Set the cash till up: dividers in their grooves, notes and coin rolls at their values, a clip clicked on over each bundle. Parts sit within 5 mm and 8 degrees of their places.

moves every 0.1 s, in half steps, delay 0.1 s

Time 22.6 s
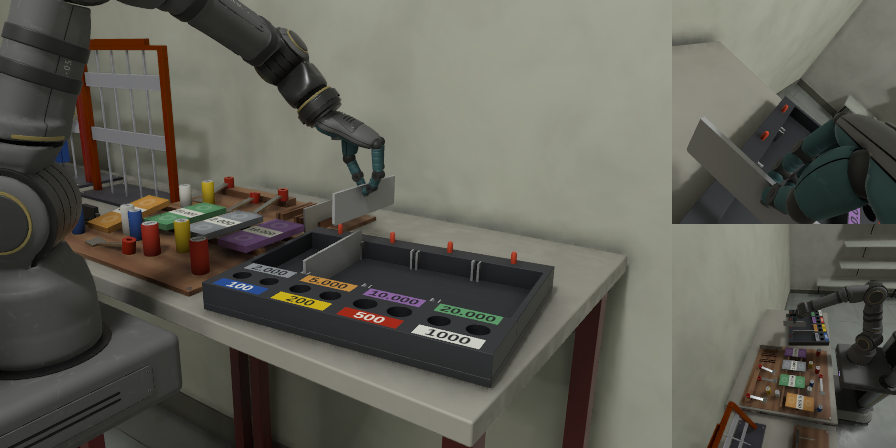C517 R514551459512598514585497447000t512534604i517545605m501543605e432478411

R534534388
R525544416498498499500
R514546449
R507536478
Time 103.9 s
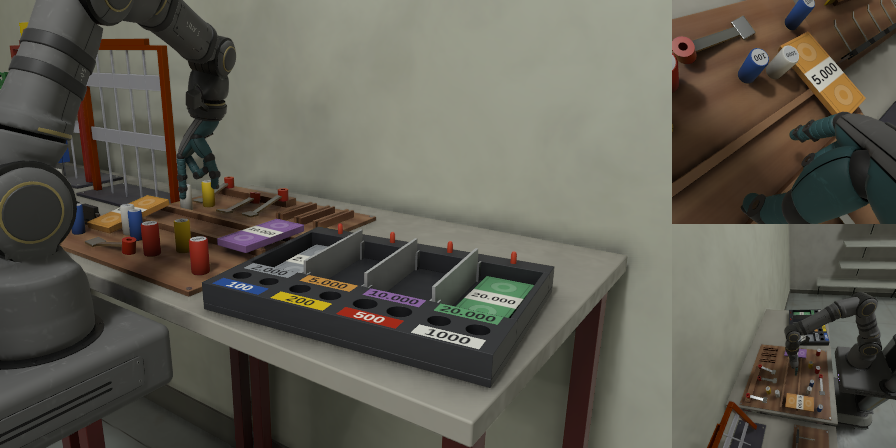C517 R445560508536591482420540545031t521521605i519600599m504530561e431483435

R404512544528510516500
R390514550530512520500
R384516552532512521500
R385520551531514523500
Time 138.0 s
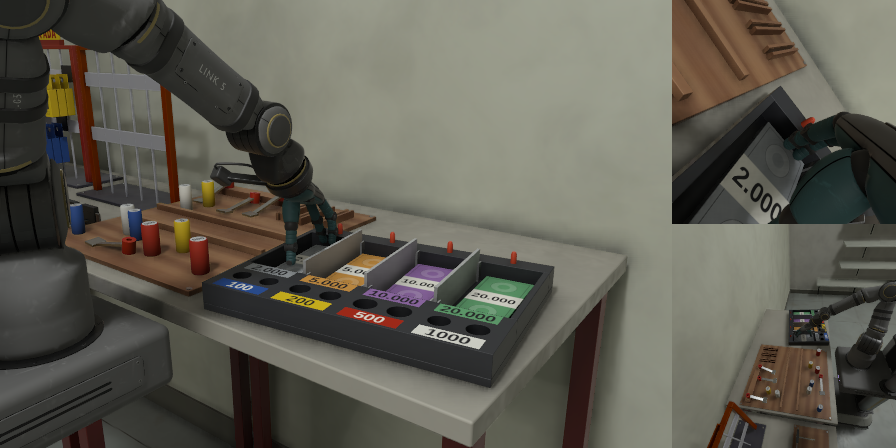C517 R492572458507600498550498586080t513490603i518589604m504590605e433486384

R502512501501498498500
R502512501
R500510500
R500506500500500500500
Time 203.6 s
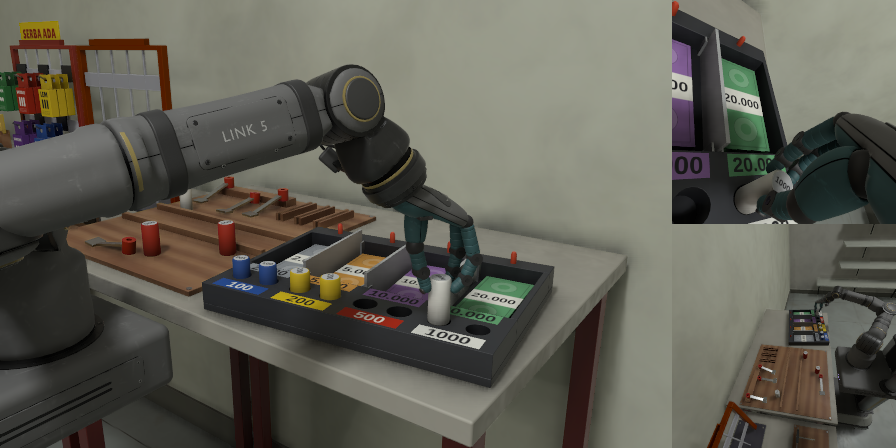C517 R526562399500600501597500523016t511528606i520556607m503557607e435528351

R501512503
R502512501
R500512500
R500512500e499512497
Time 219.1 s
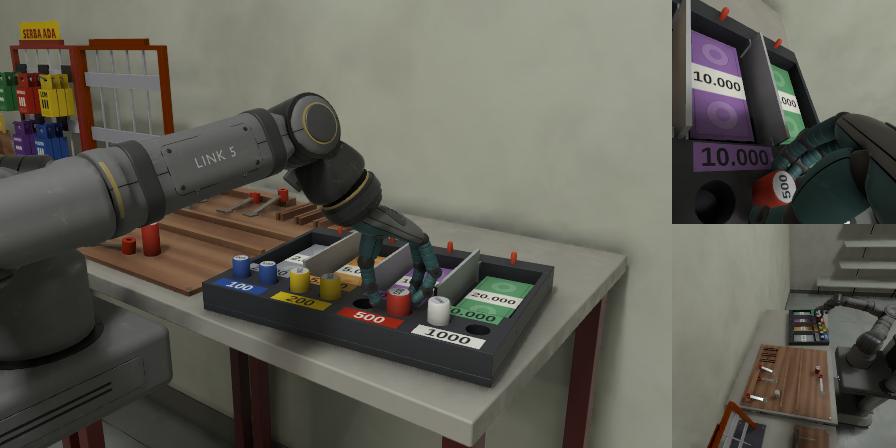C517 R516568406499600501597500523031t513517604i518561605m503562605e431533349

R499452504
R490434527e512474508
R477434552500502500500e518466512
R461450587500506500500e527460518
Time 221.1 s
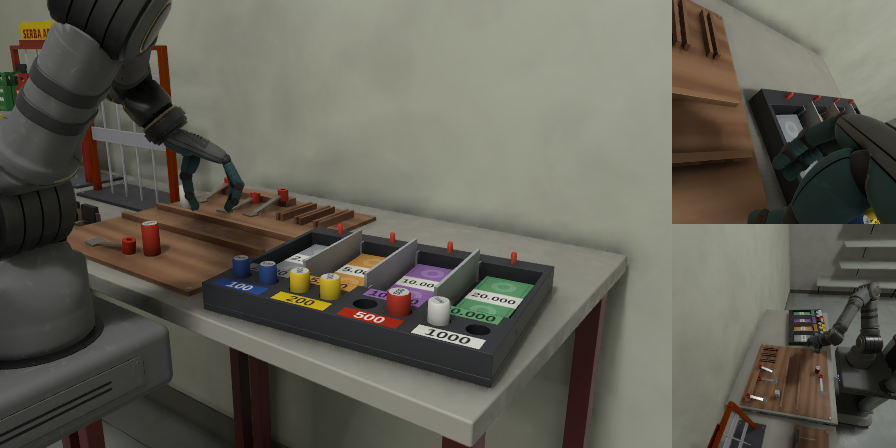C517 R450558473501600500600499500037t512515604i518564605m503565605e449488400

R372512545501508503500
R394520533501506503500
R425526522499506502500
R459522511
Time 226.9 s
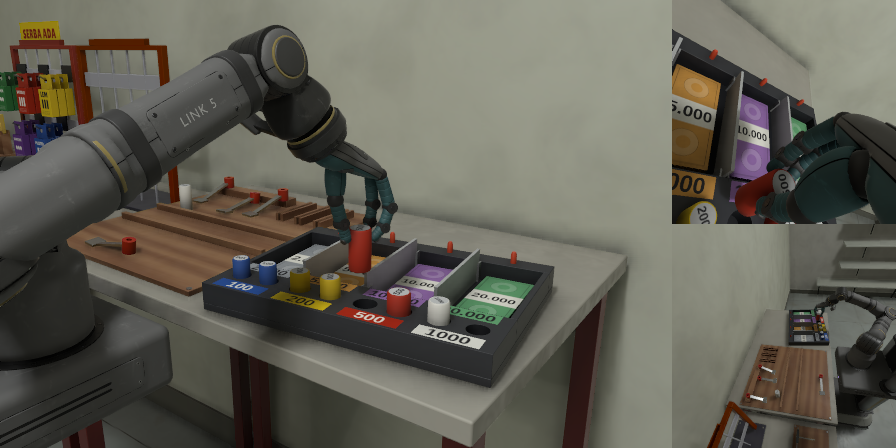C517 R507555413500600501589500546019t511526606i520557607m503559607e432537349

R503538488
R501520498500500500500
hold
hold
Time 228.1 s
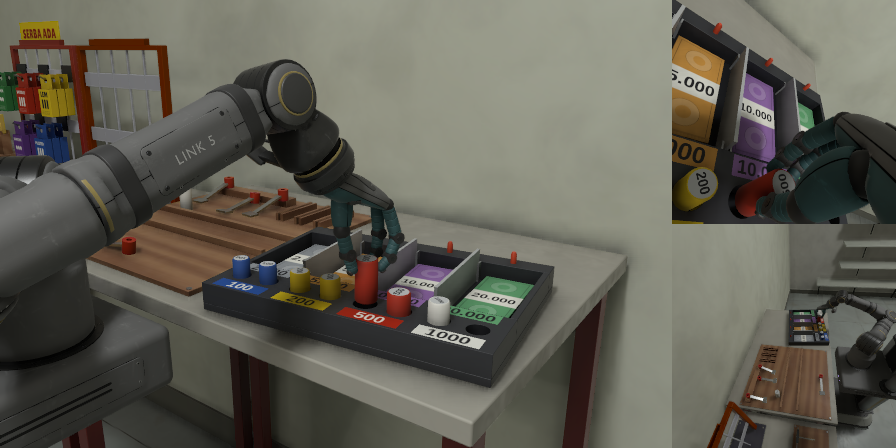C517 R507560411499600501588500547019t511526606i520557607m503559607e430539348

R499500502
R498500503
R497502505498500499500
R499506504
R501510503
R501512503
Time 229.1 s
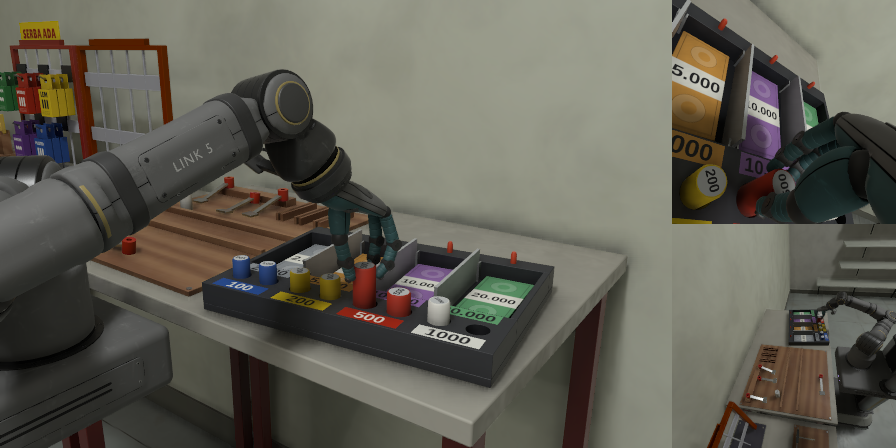C517 R507563411500600500588500547019t511526606i520557607m503559607e429540348

R502514501
R502512501
R502512501e501510498
R502512501e503514502
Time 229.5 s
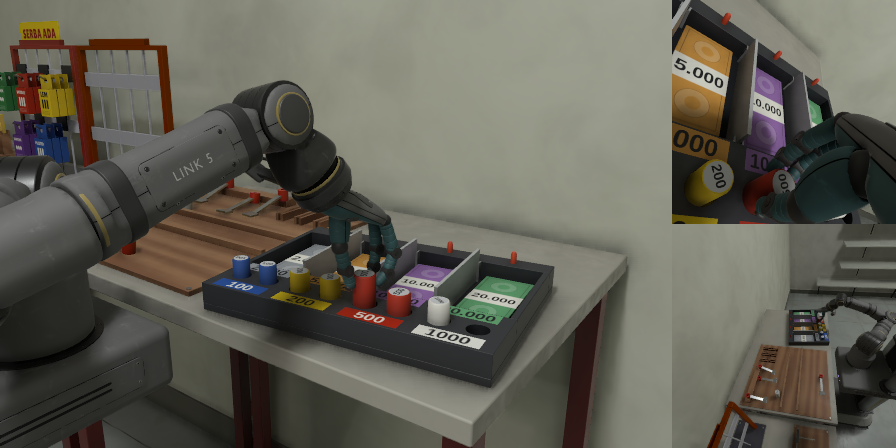C517 R507566411500600500588500547019t511526606i520557607m503559607e429541348

R501514503e502514501
R501514503e497506498
R499510502e497504501
R500506500
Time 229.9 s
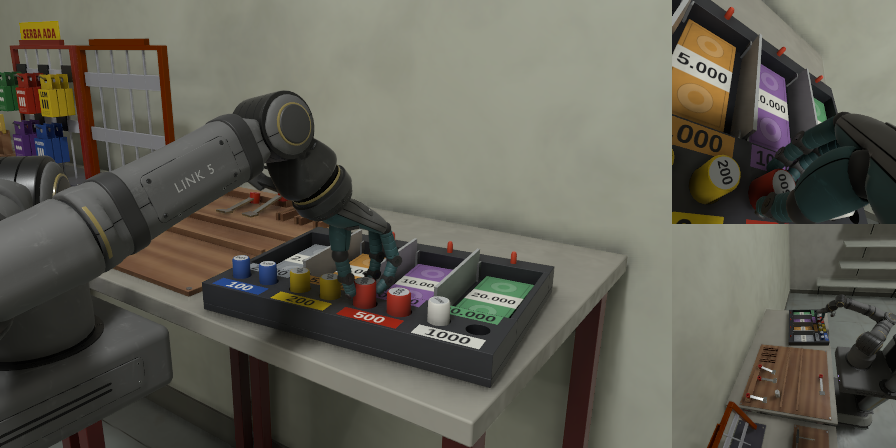C517 R507568411500600500588500547019t511526606i520557607m503559607e428543347

hold
hold
hold
Rt500506499i500497500m500497499
Rt501500500i500499500m500499500
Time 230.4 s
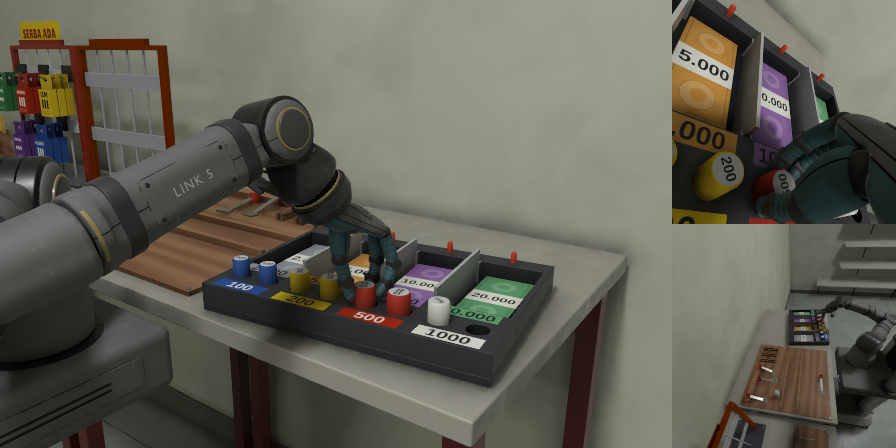C517 R507568411500600500588500547019t511526606i520557607m503559607e428543347

Rt500499500i500501500m500501500
Rt500498500i500502500m500502500
Rt500498500i500503500m500503500
Rt500498499i500503499m500503499
Rt501491499i499505499m500506499
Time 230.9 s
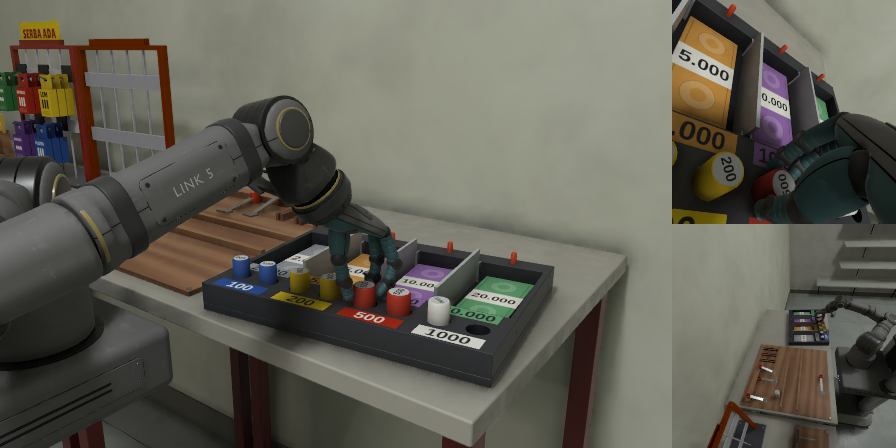C517 R507568411500600500588500547025t511523606i520560607m502562607e428543347

Rt501492499i498503499m501504499
Rt501495499i498501499m501501499
Ri499499499m501497499
Rm500495499
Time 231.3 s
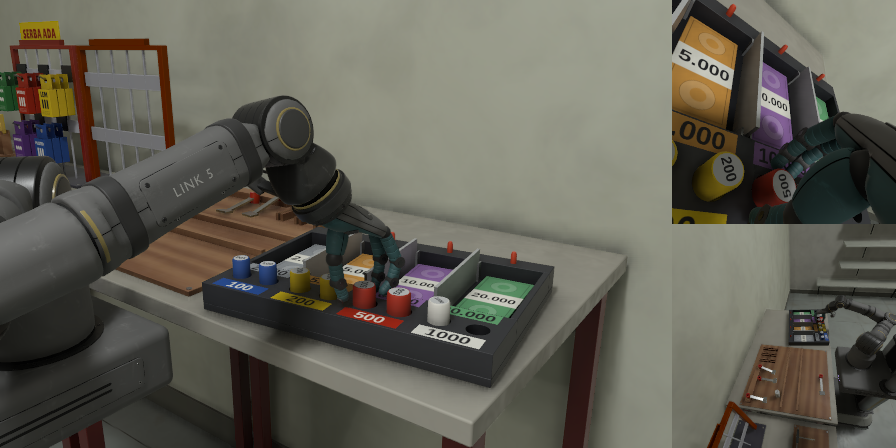C517 R507568411500600500588500547035t512517605i518562606m503566606e428543347

Ri500499500
Rt500501500
Rm500499500
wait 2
R501476503t500498500i500501500m500501500
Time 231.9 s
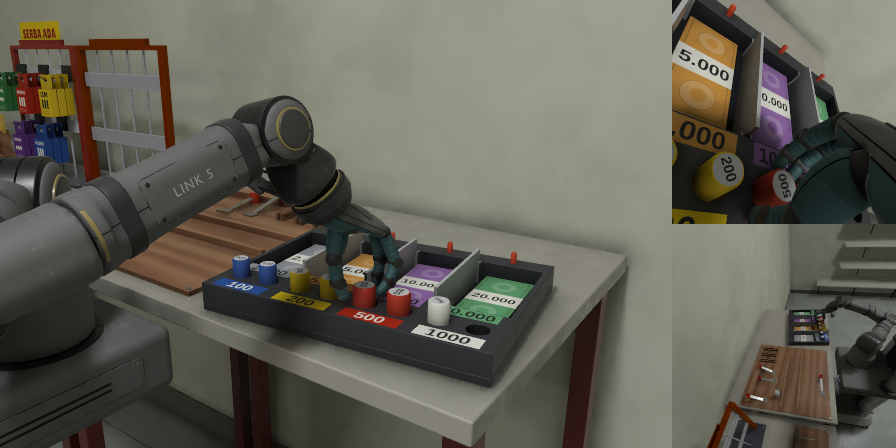C517 R507568411500600500588500547031t512518605i518561606m503561605e428543347

R501450506
R492432523
R480430549i500501500m500501500
R462446583e536454514
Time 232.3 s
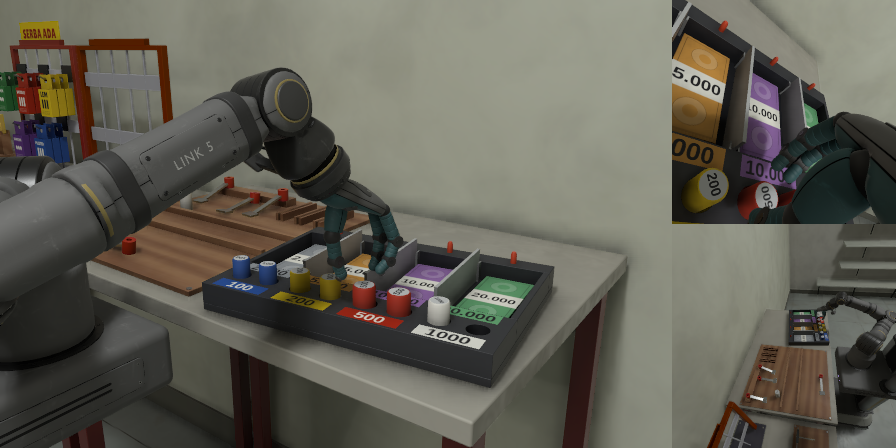C517 R506559414500600500588500547034t512516605i518562606m503562605e431538348

R451464609e547454519
R443484625e554450527
R440496630e562448534
R436502628e565444543
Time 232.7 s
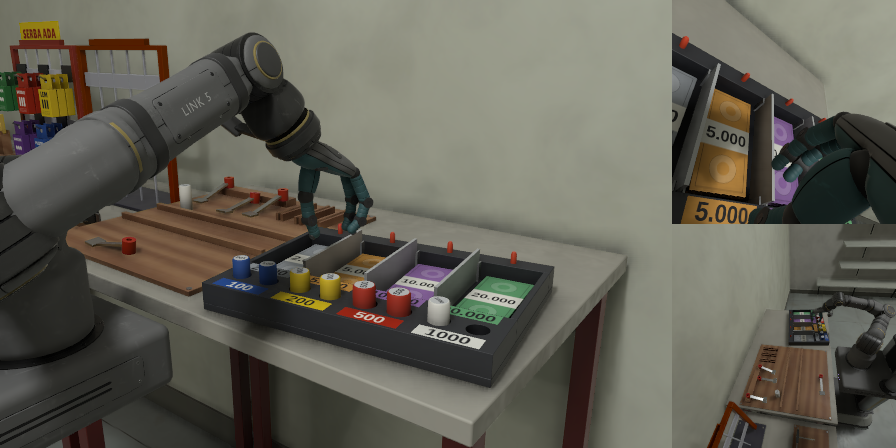C517 R497555433500600500589500546034t512516605i518563606m503563605e439530352

R435504630e572440555
R434504629502500501500
R434504629
R432504628
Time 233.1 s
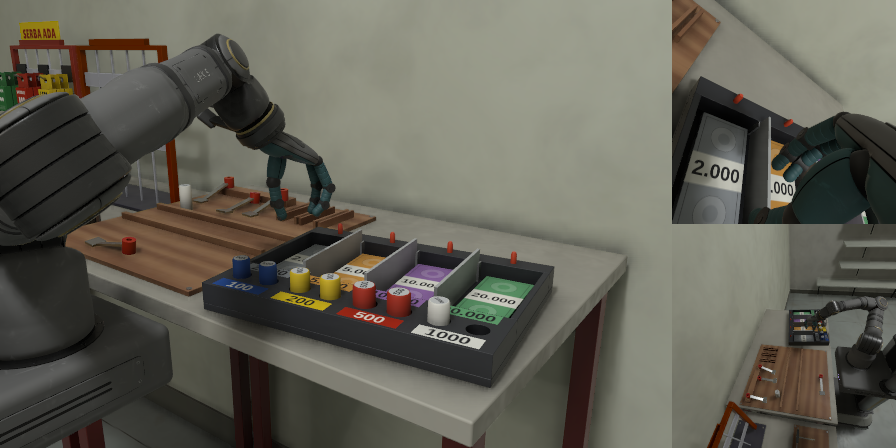C517 R485555454500600499589500546034t512516605i518563606m503563605e451519363

R432504628
R430504627e556434621
R430504627502500501500e545440631
R429504625e532444636
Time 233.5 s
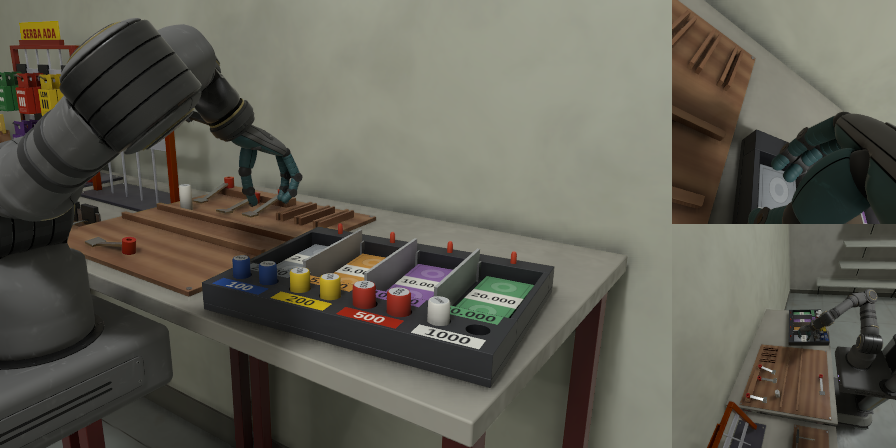C517 R473556475500600499589501546034t512516605i518563606m503563605e461507383

R429502625e517448641
R427502624e503454644
R425502623e493464644
R424502622e483474642
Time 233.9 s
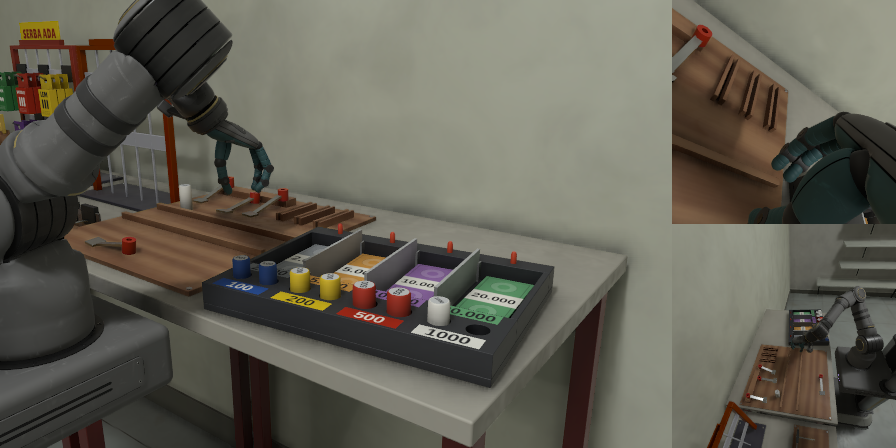C517 R461557496499600499589501546034t512516605i518563606m503563605e462498407

R424502622e476486640
R422504621e470500639
R422504621e465512635
R420504620e459524631
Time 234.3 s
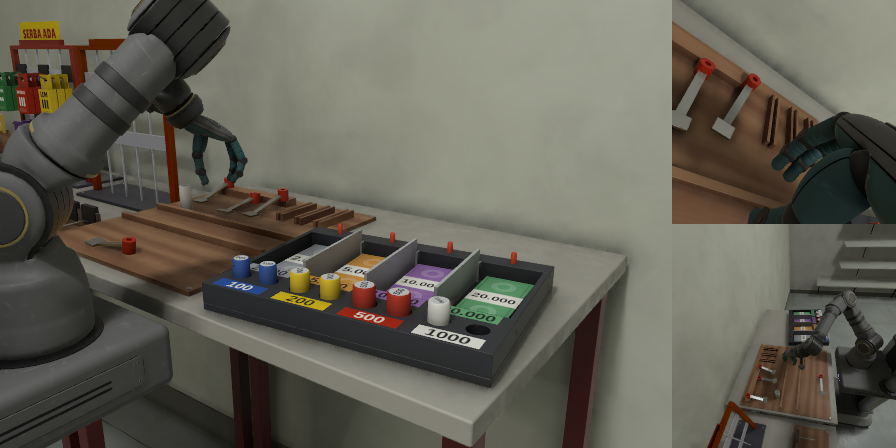C517 R448557516500600499589501546034t512516605i518563606m503563605e457497431

R419504619502500501500e451534628
R420506617e443542623
R423512612e436548614
R437522591e444546592
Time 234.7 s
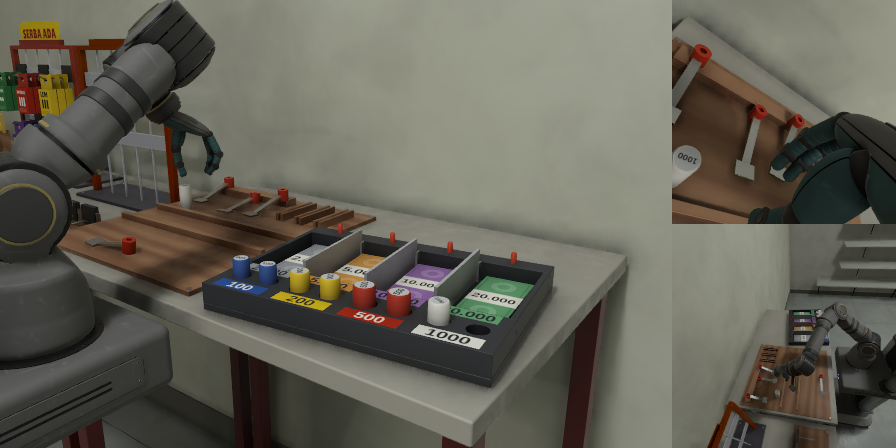C517 R434558536499600500589501545034t512516605i518563606m503563605e448504452

R452528564e457540565
R475524534
hold
R499504504
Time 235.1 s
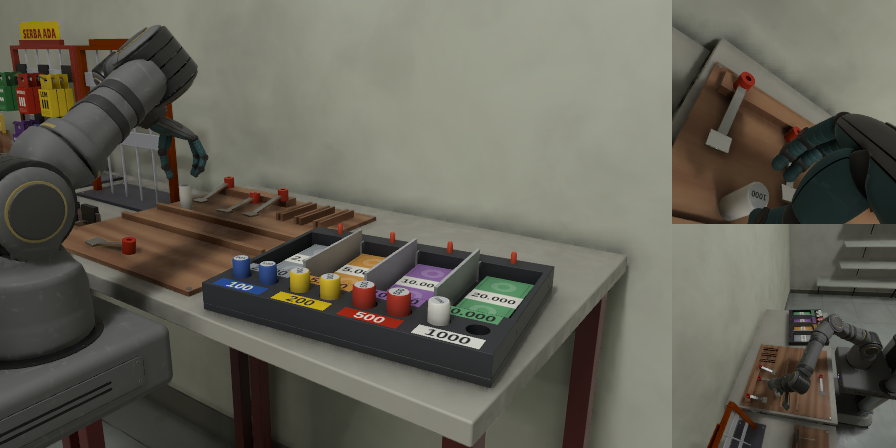C517 R428562544499600500589501545034t512516605i518563606m503563605e442509460

hold
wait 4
R502498497
hold
hold
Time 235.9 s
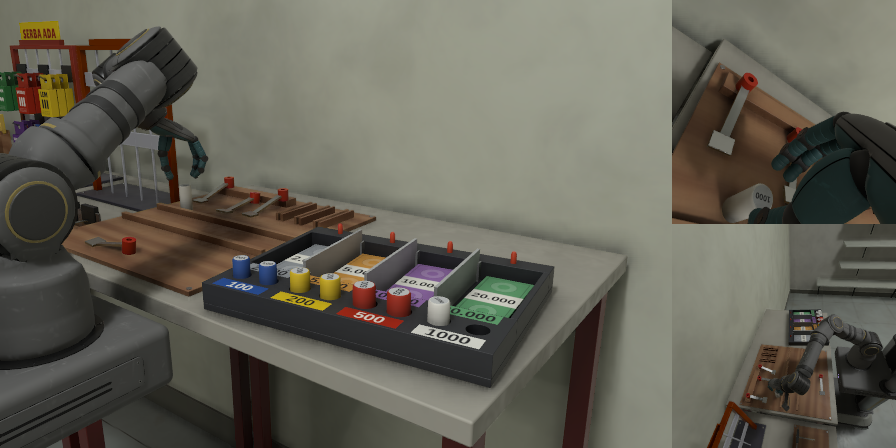C517 R428562544499600500589501546034t512516605i518563606m503563605e442509460

hold
R501512496
R501528496
R501538496498502499500
R502538497
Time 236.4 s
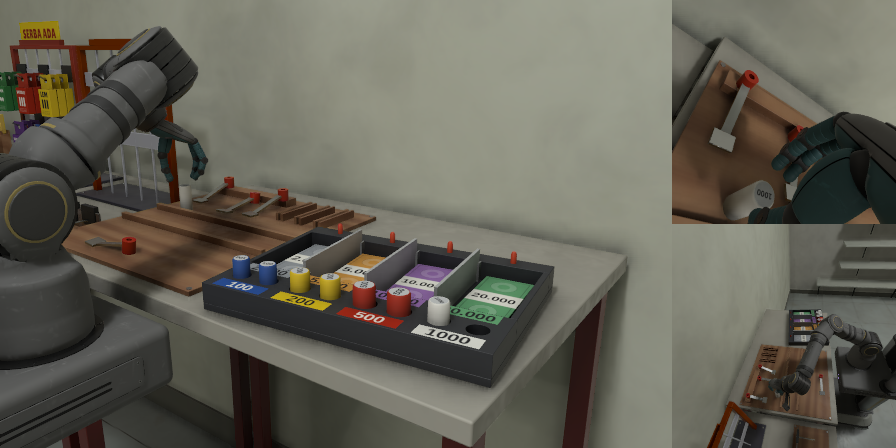C517 R428565544499600500589501546034t512516605i518563606m503563605e442510460

R501526498
hold
hold
hold
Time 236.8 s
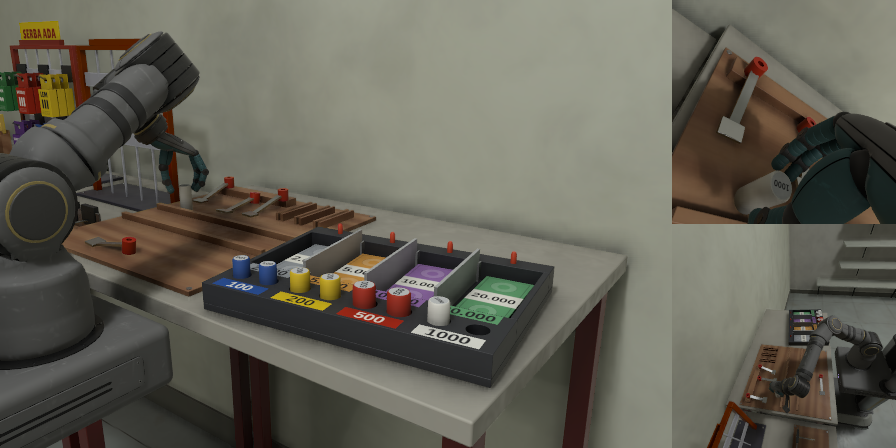C517 R428569544500600499589500545034t512516605i518563606m503563605e442511461

hold
Rt501508500i500496500m500496501
Ri501496500
Ri501496501
Rt501508500i501496501m500495500
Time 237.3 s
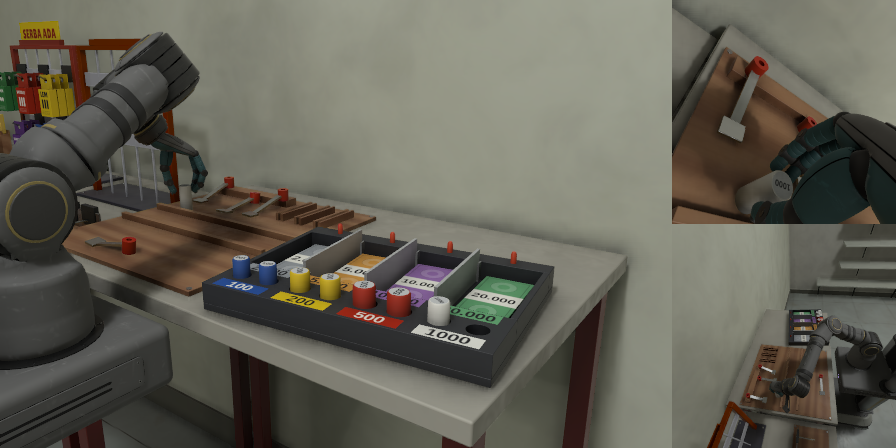C517 R428569544500600499589500545024t513523605i519559606m503559606e442511461

Rt501508499m500495499
Rt501508499i500495499m500494499
Rt500509499i499494499m500494499
Rt500510498i499493499
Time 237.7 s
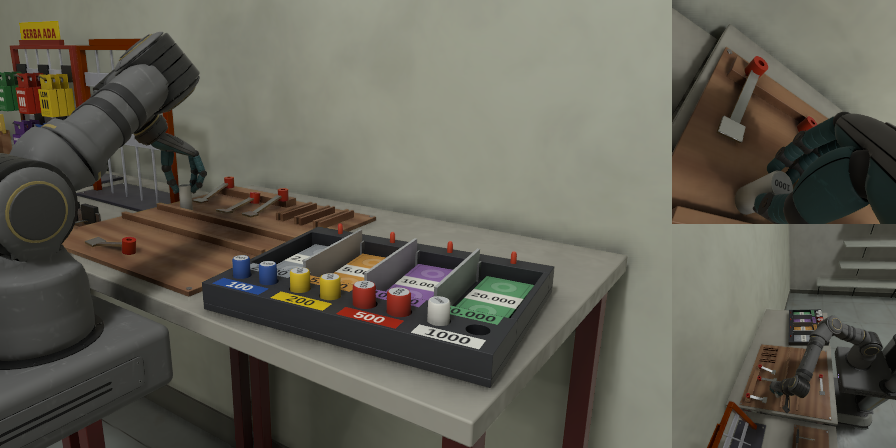C517 R428569544500600499589500545017t514527605i519556606m503557606e442511461

Rt499511497m500494498
Rt498513496i499493498m500494498
hold
hold
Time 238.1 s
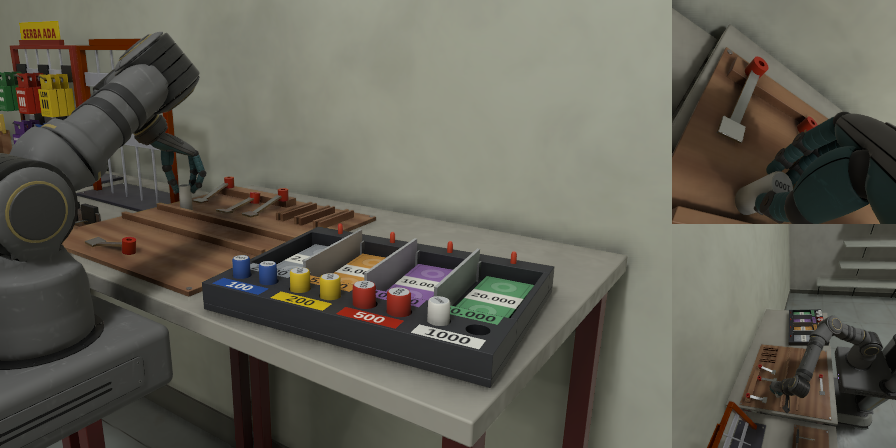C517 R428569544500600499589500545016t513528605i519555606m502557606e442511461

R504478493
R512456486
R529438459e527464456
R550436432e545454429
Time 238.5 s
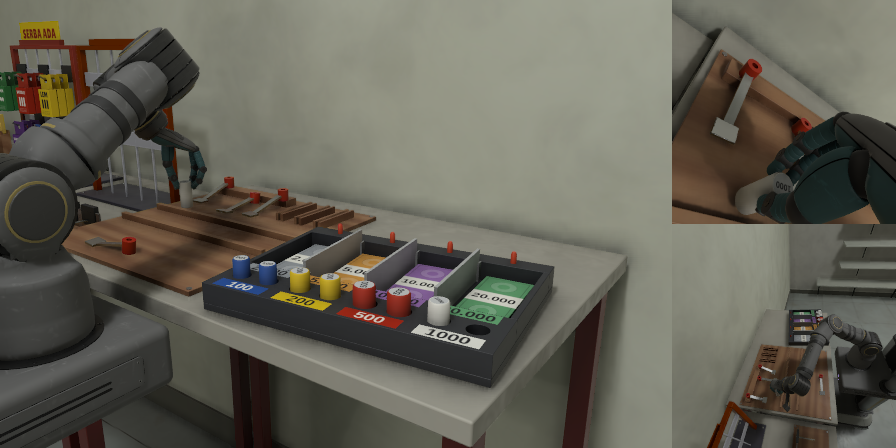C517 R429564542500600499589500545016t512528605i519555606m502557607e443508458

R567450406500498500500e558448402
R576466392e555448385
R581480386e549454376
R582486384500500500500e542462372
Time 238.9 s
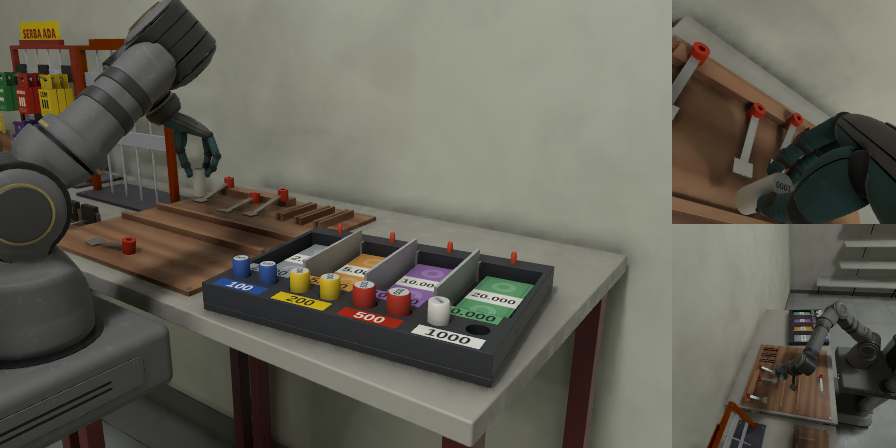C517 R441557525500600500589500546016t512528605i519555606m502557607e453499441

R582490384e534472369
R582490384e528484367
R582492384e525496365
R582490384e519508364
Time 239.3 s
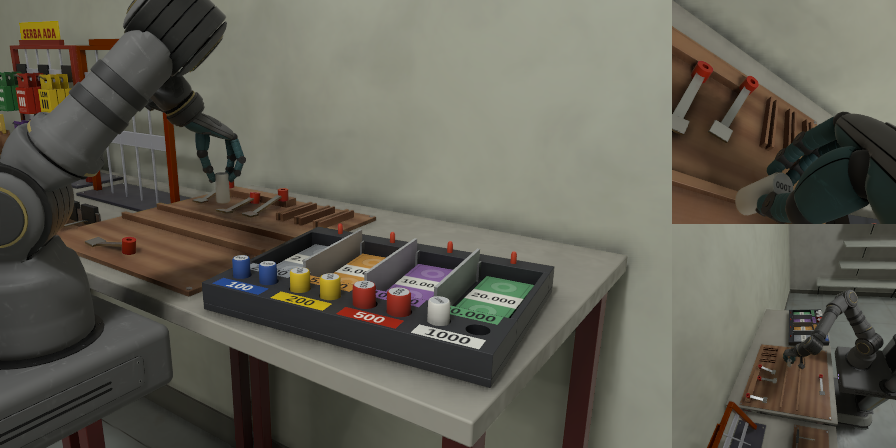C517 R455556506500600500589500546016t512528605i519555606m502557607e459496419

R582490384e514520363
R582490384e507532363
R582490384e499542365
R582490384e489548368
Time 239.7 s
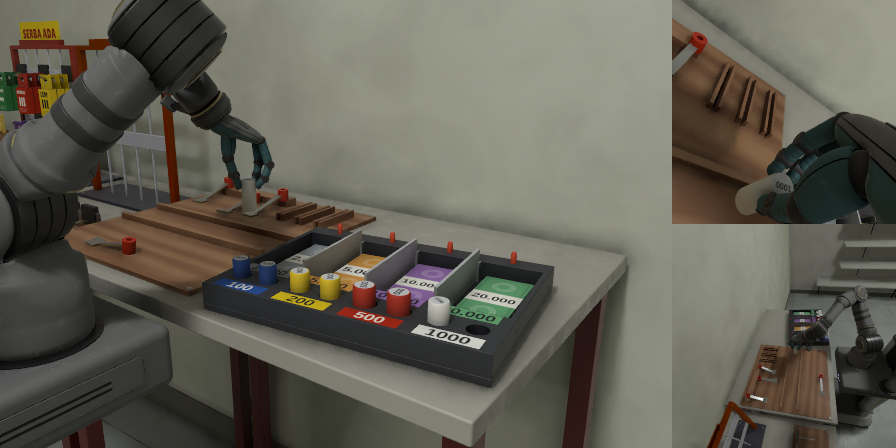C517 R469555487499600500589500546016t512528605i519555606m502557607e461500396

R584490385498500499500
R584490385
R582492384
R582492384
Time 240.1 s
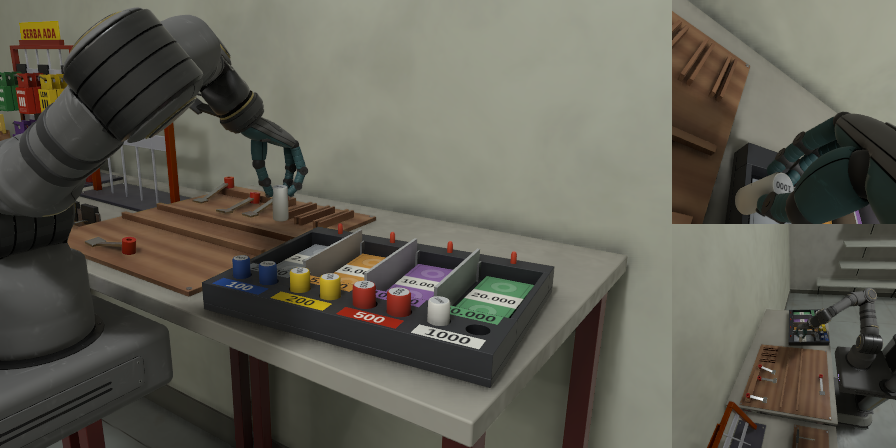C517 R483553468500600500589500546016t512528605i519555606m502557607e457509375

R581492386e455562415
R582490387
R581490386
R581490386
